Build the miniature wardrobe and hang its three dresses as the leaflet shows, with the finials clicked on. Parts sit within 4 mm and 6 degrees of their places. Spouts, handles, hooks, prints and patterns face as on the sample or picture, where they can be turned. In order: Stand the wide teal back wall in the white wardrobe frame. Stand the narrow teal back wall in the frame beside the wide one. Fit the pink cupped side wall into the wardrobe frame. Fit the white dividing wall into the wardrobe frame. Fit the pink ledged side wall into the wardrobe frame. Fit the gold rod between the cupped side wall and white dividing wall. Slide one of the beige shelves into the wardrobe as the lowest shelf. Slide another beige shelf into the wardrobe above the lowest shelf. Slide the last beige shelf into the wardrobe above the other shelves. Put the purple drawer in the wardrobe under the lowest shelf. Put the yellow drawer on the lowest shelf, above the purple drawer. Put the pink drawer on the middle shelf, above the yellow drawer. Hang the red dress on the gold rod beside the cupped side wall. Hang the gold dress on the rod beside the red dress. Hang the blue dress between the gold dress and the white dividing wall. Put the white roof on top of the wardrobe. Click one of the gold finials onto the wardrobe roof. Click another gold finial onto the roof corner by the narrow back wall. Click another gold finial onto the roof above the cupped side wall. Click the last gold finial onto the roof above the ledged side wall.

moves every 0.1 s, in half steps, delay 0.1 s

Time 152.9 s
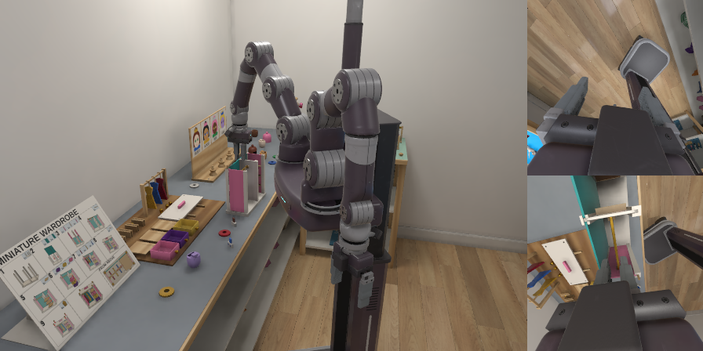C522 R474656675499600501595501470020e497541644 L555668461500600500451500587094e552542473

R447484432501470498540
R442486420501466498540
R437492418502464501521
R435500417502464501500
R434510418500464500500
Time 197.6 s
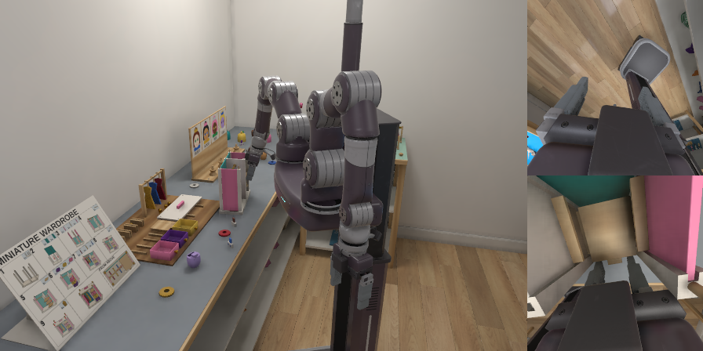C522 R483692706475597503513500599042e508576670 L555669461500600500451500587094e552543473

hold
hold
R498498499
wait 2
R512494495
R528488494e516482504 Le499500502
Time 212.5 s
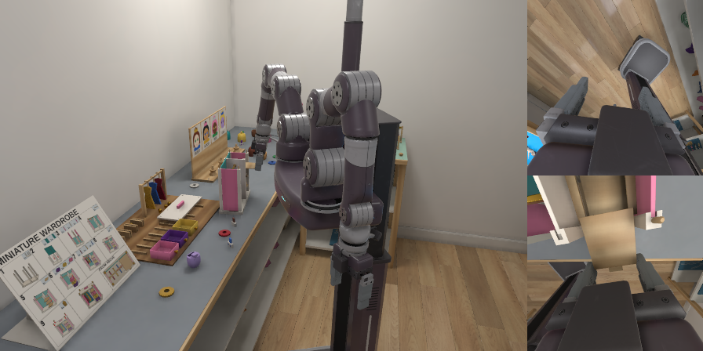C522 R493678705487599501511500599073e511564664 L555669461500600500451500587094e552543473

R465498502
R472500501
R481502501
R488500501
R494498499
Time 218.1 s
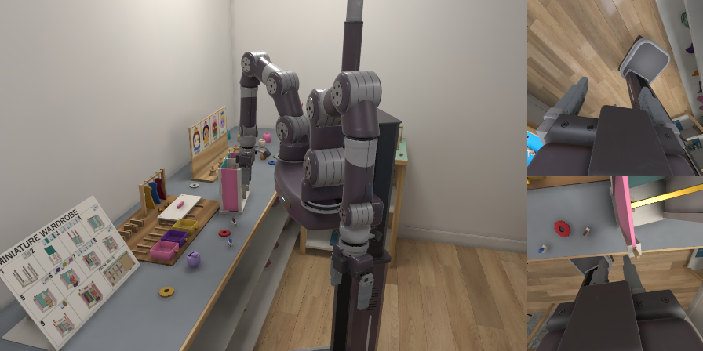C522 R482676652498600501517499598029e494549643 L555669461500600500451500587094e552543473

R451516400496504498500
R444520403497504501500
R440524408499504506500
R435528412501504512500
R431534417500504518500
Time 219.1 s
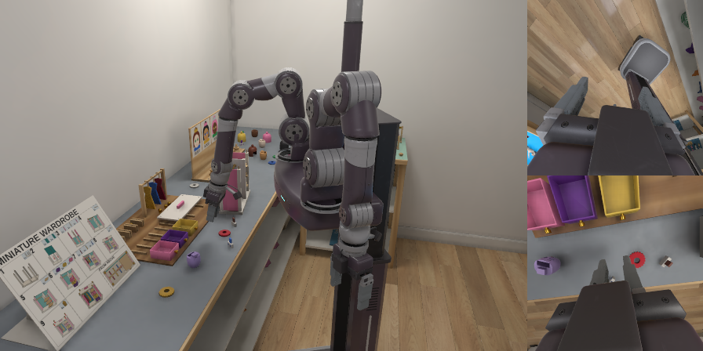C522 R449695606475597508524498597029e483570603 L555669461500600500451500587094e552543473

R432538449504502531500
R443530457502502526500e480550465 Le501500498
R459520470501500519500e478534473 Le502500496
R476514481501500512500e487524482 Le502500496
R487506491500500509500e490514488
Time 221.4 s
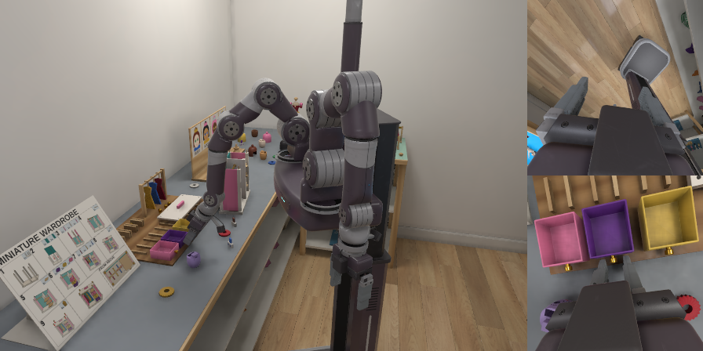C522 R428712597452586514526499597029e473594592 L555669461500600500451500587094e552543472

R498506504
R499502502
hold
R500498500500500500470
hold
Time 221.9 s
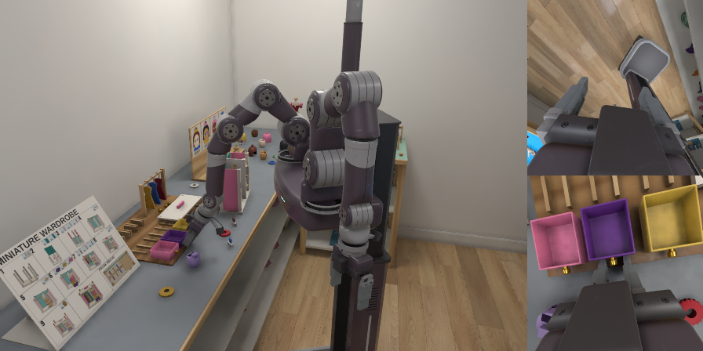C522 R428714597452586514526499597029e473596592 L555669461500600500451500587094e552543472

hold
hold
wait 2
R501484503 Le498502508
R501470503
R504456502
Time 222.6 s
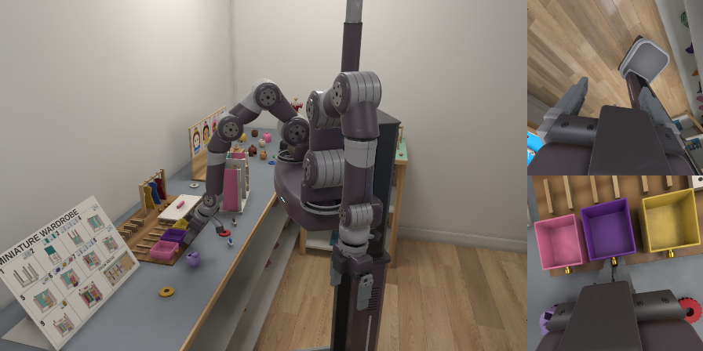C522 R427711597451586514526499597011e473595592 L555669461500600500451500587094e552543473

R506444505
R515440519501500498500
R524442535503502495500
R535438550504502493500
R545430562504500493500
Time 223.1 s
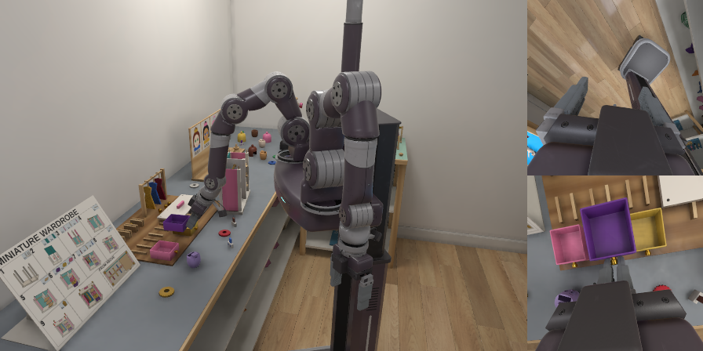C522 R431696603454587515526498596011e477580595 L555669461500600500451500587094e552543473

R549426566504500493500
R551428567505500491500
R549428566505502491500
R549428566505502491500
R551428567506500489500e538428531 Le499500502
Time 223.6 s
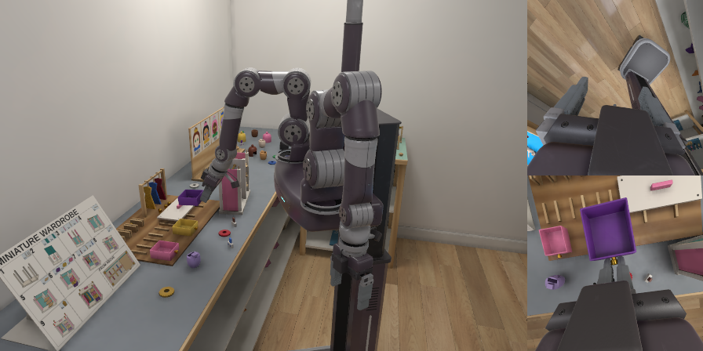C522 R444676620459590517526494596011e489560606 L555669461500600500451500587094e552543473

R553430568506500489500
R555432567505502491500
R558434566506502489500
R562436566504500488500
R567442566502500488500
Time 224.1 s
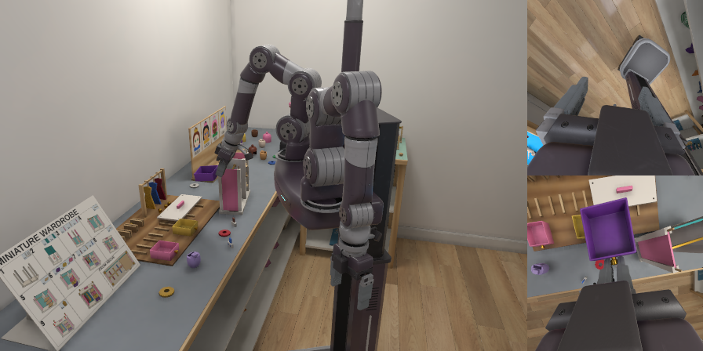C522 R458656637467592520525488596011e503541612 L555669461500600500451500587094e552544473

R574448566503500486500
R581456565503500486500
R587466563503500486500
R596474559501500485500
R602486555499498484500
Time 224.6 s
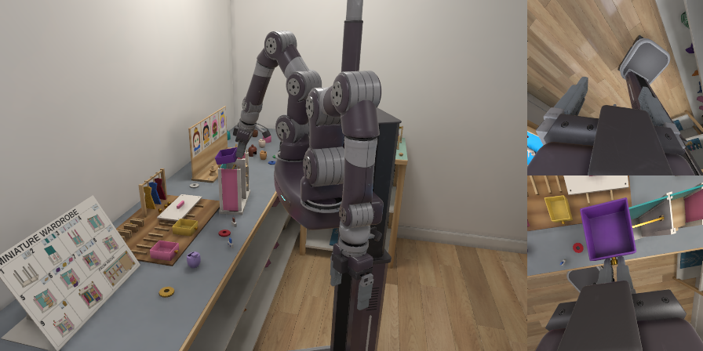C522 R479643654477595520523485596011e516530613 L555669461500600500451500587094e552543473

R604498552499498481500
R602514551498498483500
R598528551497498485500
R582544554496498487500
R566560559494498490500
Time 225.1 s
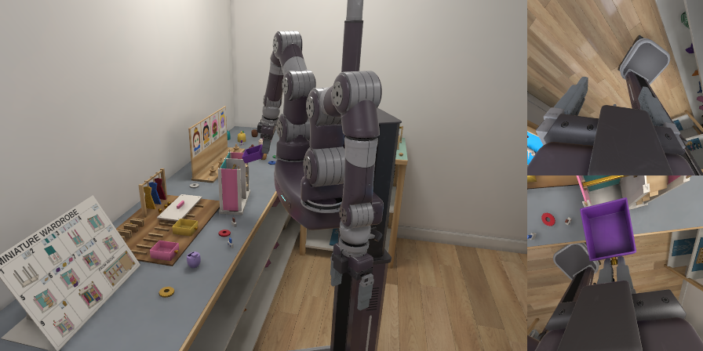C522 R505646668489598516518486597011e522530619 L555669461500600500451500587094e552543473

R546572562496496495500
R530580563496496500500
R513586561495498504500
R501590559495498506500
R493590557496496507500
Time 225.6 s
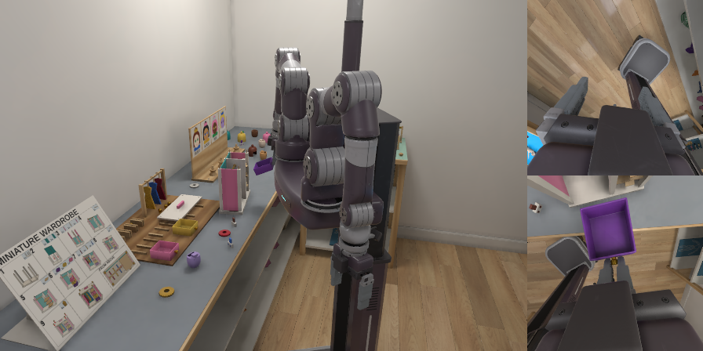C522 R514668684489599509516493599011e524546643 L555669461500600500451500587094e552543473

R487590554498498508500
R486586553498498508500
R485582551496498507500
R487570543496498507500
R490556533499498506500
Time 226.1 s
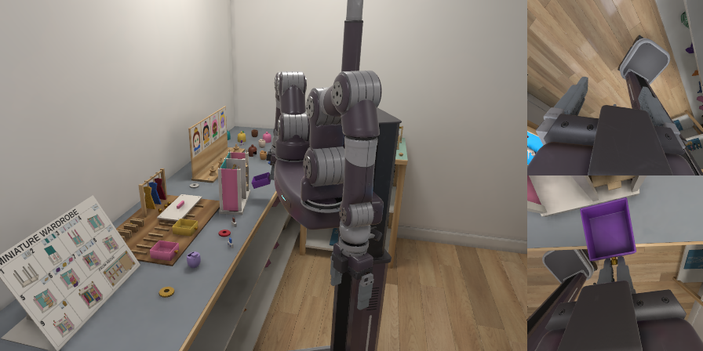C522 R511691698482598503513499599011e524571662 L555669461500600500451500587094e552543473

R493538521500500504500
R495522513501500503500
R496512507
R498506504500500500500
hold
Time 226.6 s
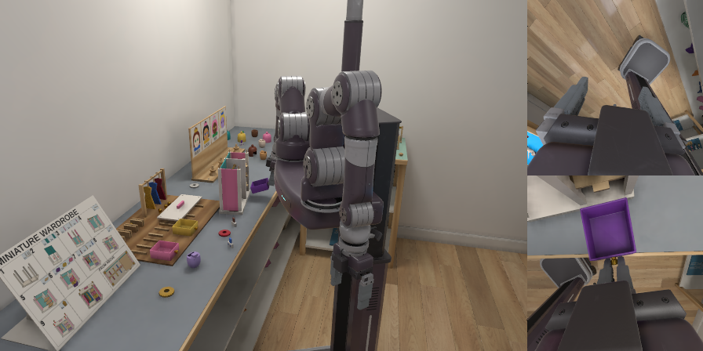C522 R509699703479598503513500599011e524582667 L555669461500600500451500587094e552543473

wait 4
R497498496
hold
hold
hold
R499498497
hold
hold
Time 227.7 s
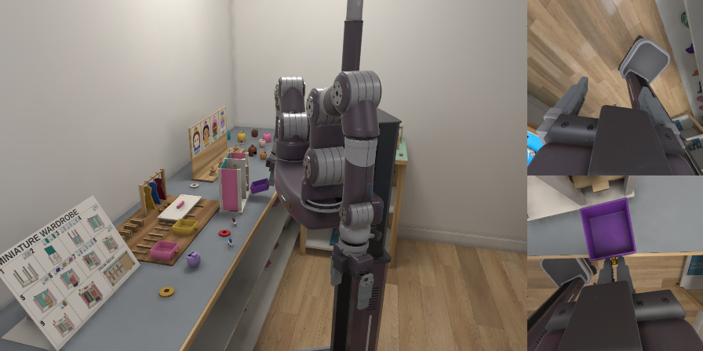C522 R509700703479598502513500599011e524582667 L555669461500600500451500587094e552543473

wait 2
R494506499 Le496504512
R488512501501502503500
R486512502
R486510502
R487510500501500503500
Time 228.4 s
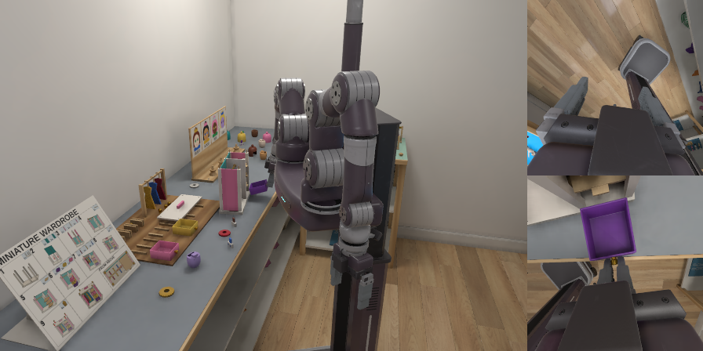C522 R507702703478598503514500599011e523585667 L555669461500600500451500587094e551544475

R488508498
R491504500
R493502501
hold
hold
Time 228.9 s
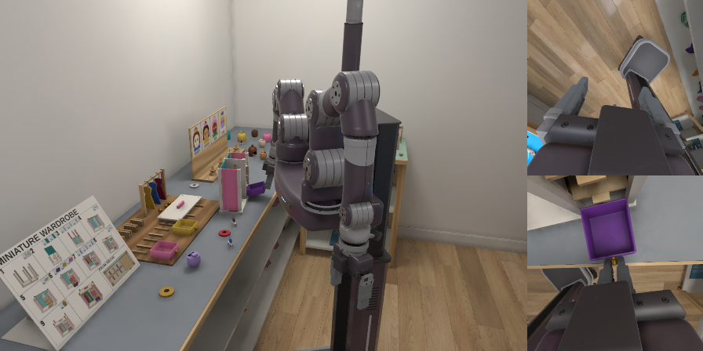C522 R504704703477597503514500599011e522587667 L555669461500600500451500587094e552544475

hold
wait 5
R496500500
R488502501501500503500
R477506501502500510500
R468508501502500513500
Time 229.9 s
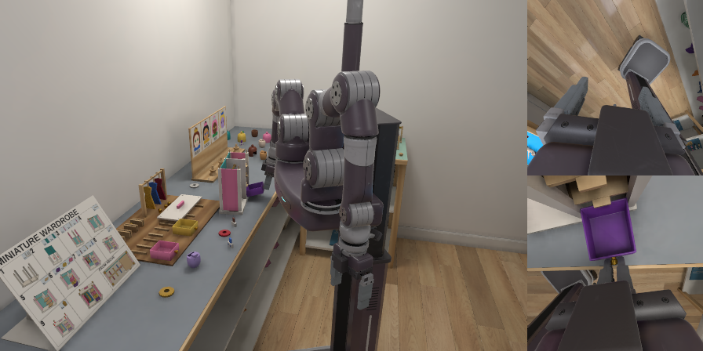C522 R503705704475597503514500599011e521588667 L555669461500600500451500587094e552544475

R467510503502500514500
R469510504502500517500
R471510503503500515500
R472510501503502515500
R469510504502500517500
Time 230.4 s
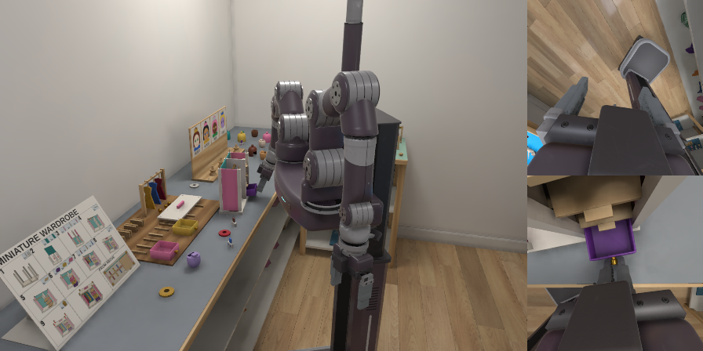C522 R494708705463593505514501599011e520594666 L555669461500600500451500587094e552544475

R467510503503500515500
R464510504502500513500
R462508503501500512500
R470504502502500510500
R481502501
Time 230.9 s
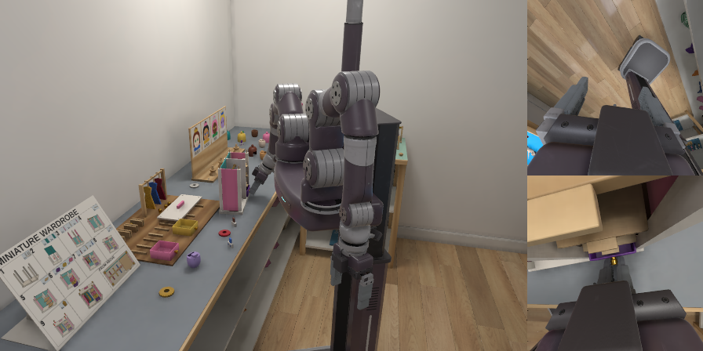C522 R485711706451587506514501599011e519601666 L555669461500600500451500587094e552544475

R488500501
R492500498
hold
R498498499
hold
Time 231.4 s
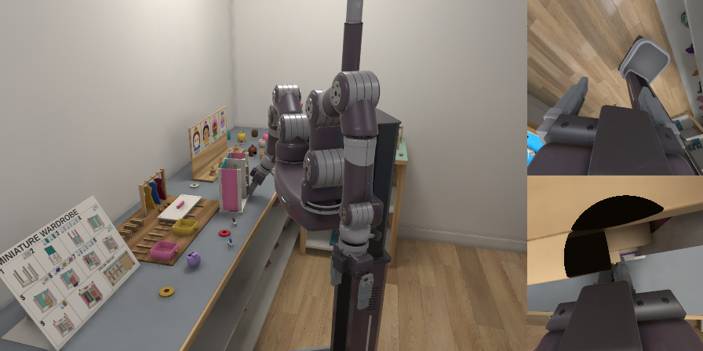C522 R482712706450587507514501599011e518603665 L555669461500600500451500587094e552544475

hold
R499498497500500500510
R501498498500500500509
hold
hold
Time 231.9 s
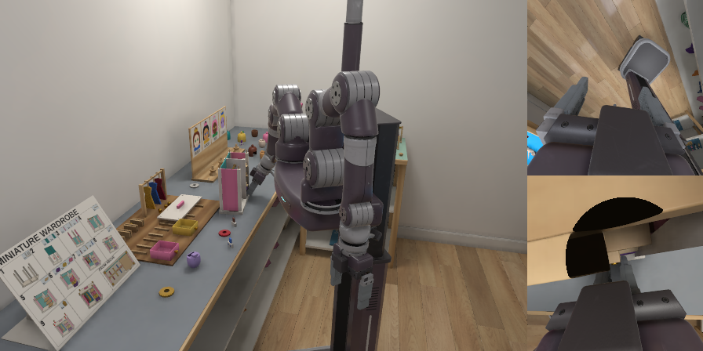C522 R483712706450587506514501599020e518603665 L555669461500600500451500587094e552544475

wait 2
R511492497
R523486494
R538478488
R544470485499502497500
R533464467494504490500
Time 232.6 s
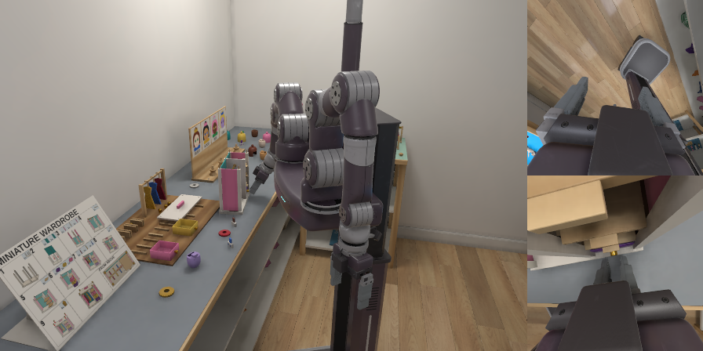C522 R487709705450587507514500599020e521600665 L555669461500600500451500587094e552544475

R514460451491504482500
R505450435488506476500
R502442422485508472500
R501438415484510469500
R501436412483510468510
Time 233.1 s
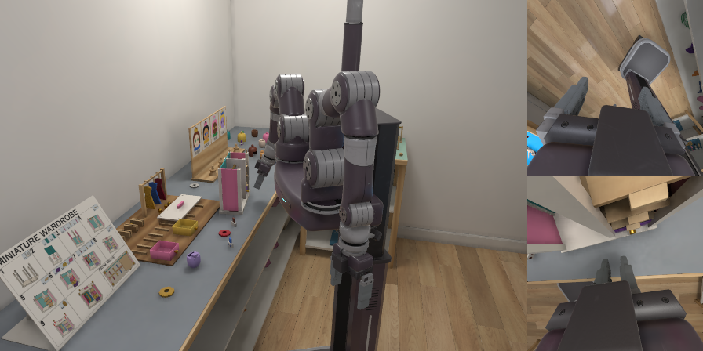C522 R493697691466594502520506598020e518580659 L555669461500600500451500587094e552544475

R500436410484510469500
R498438409484510469500
R491442409487508473500
R483450408491506475500
R469460407497504480500
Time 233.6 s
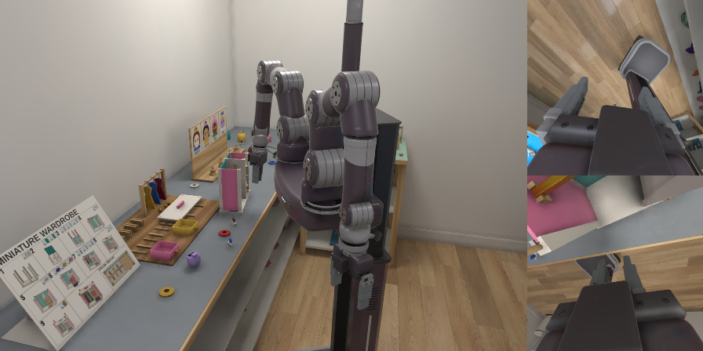C522 R493680667493599492532510594030e506556650 L555669461500600500451500587094e552544475

R457472410502500488500
R442490416509496500500
R429508425516494508500
R421524436521490516500
R415534447523488521500
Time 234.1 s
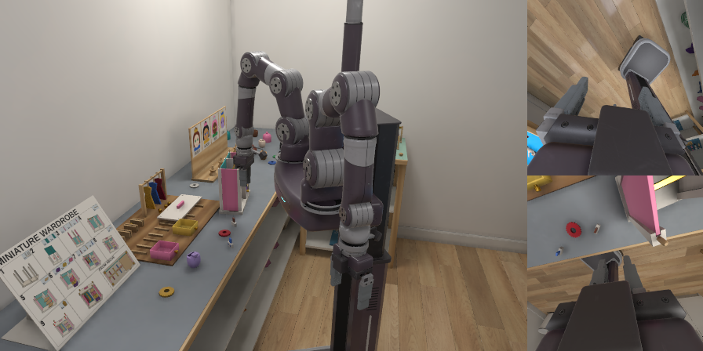C522 R480675644500600499532501595030e492549634 L555669461500600500451500587094e552544475

R414538453524488524500
R410540453522488527500e459552431 Le501500498
R413546450518490530500
R418552450513494532500
R424556451504496531500
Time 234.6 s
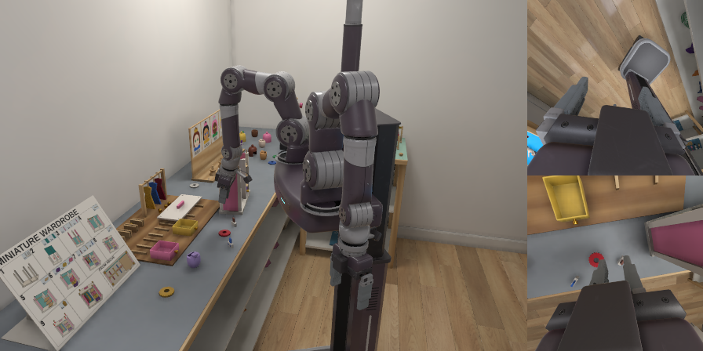C522 R458687631478596519523486596030e476561618 L555669461500600500451500587094e552544475

R432560453493498530500
R448552462489500526500
R466540471489502521500
R479528480490502515500
R487516486493500510500
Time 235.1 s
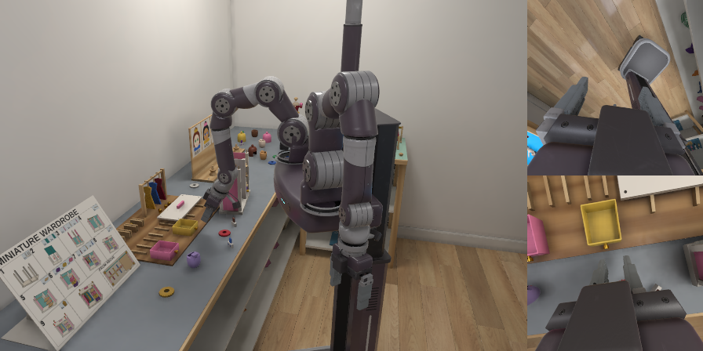C522 R442701620456588517526495596030e468580611 L555669461500600500451500587094e552544475

R493510492
R494506495498500504500
hold
hold
hold
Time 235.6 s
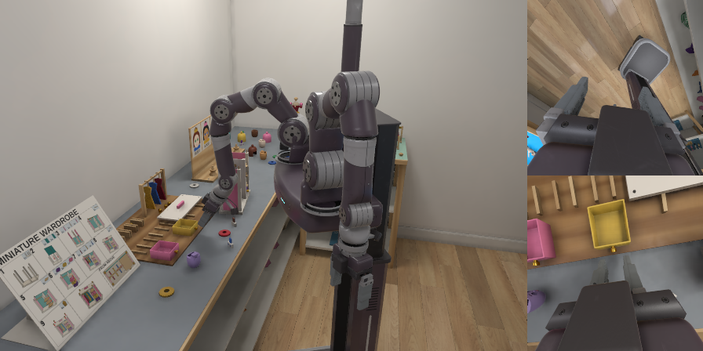C522 R440704618452586514526499596030e467584610 L555669461500600500451500587094e552544475

hold
hold
R503500504
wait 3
R493508501
R485520503498502499500
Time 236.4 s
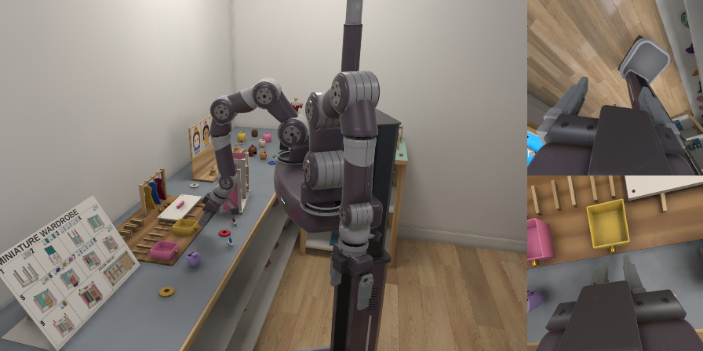C522 R440704618452586514526499596030e467584611 L555669461500600500451500587094e552544475

R479528505
R481530506
R484526505
R489520503
R495512502
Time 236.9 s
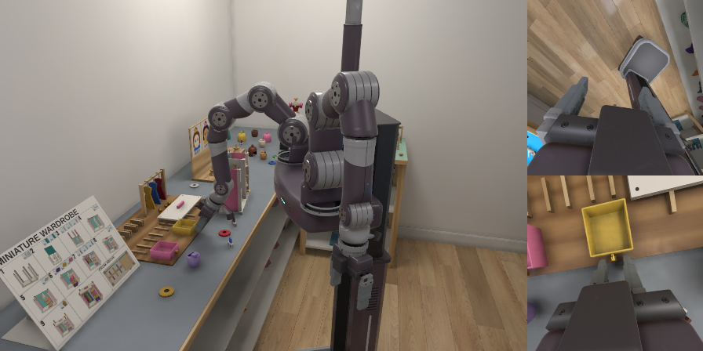C522 R435711620452587514527500596030e465591612 L555669461500600500451500587094e552544475

R497506501
hold
R499498502
R499498502500500500470
hold
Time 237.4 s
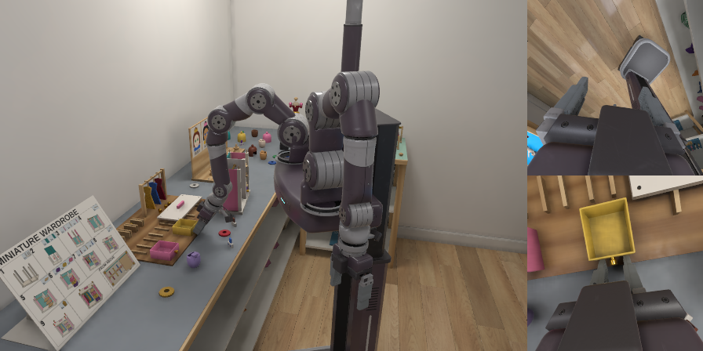C522 R434713620452587514527500596030e464593612 L555669461500600500451500587094e552544475

hold
hold
hold
hold
R502486501
R502470501
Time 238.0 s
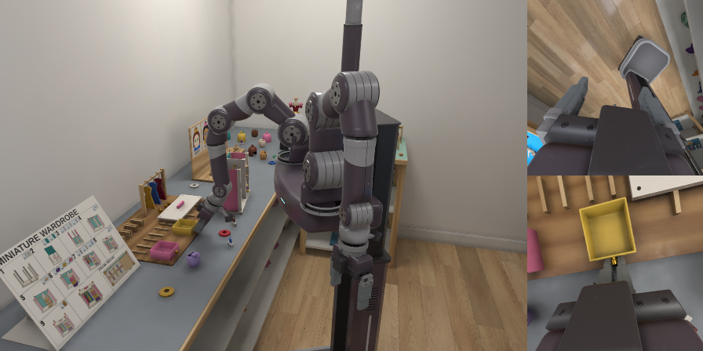C522 R434713620452587514527500596011e464593612 L555669461500600500451500587094e552544475

R503456499
R503446499
R503444499
R502448501
R500460500
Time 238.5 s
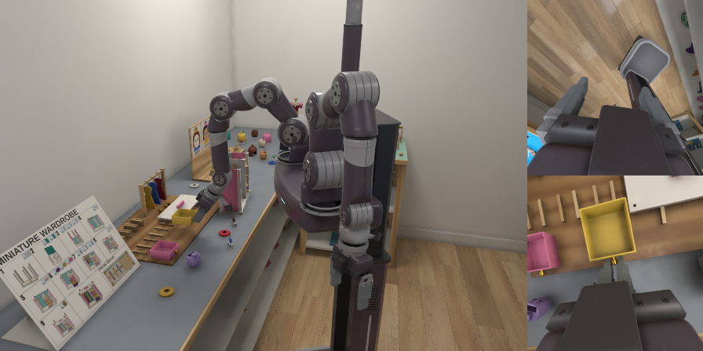C522 R434700620452587514527500596011e467581611 L555669461500600500451500587094e552544475

R499474502
R499484502
R500492500
R500496500
hold
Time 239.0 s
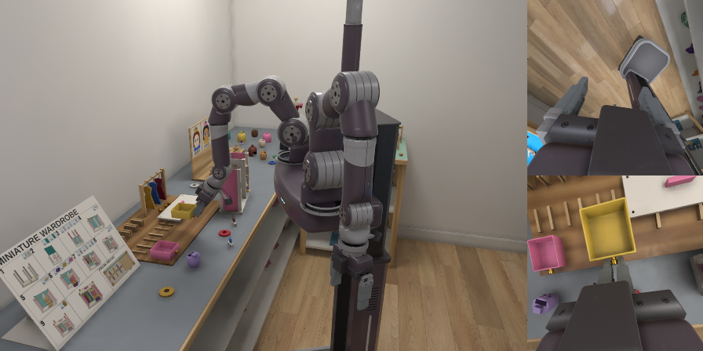C522 R434695620452587514527500596011e469575611 L555669461500600500451500587094e552544475

hold
R502498501e502500501 Le501498498
R502494501e502496501 L502494501e501494498
R500488500e500490500 L502488501e500490500
R500490500e500492500 L500490500e500490500
Le501496498
hold
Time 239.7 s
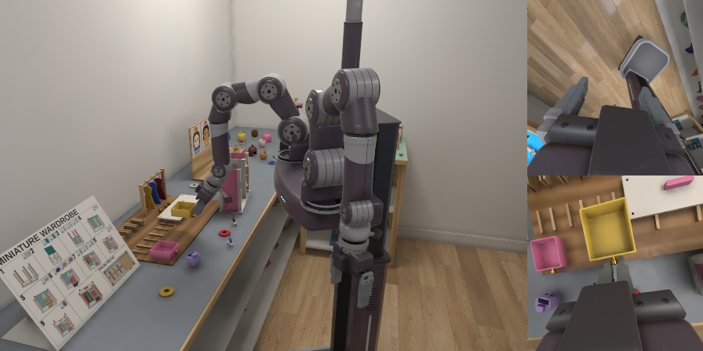C522 R434693620452587514527500596011e469573611 L555667461500600500451500587094e552542475

hold
R508490506501500503500
R518478514
R531464523500498504500
R542452533502498505500
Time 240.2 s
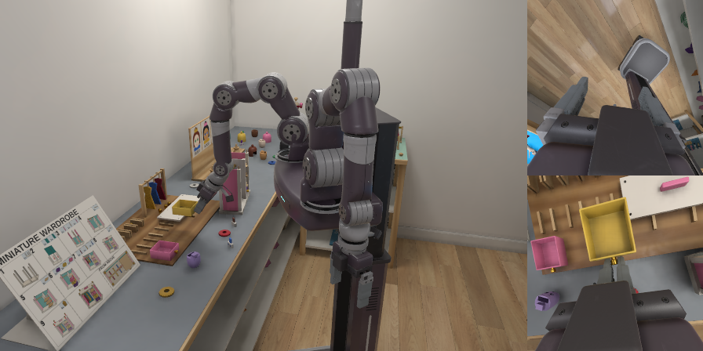C522 R436691621451586514527500596011e471571612 L555668461500600500451500587094e552542474

R550440542503500508500
R558430548503500508500
R562428550503498508500
R562428550503498508500
R562430550503498506500
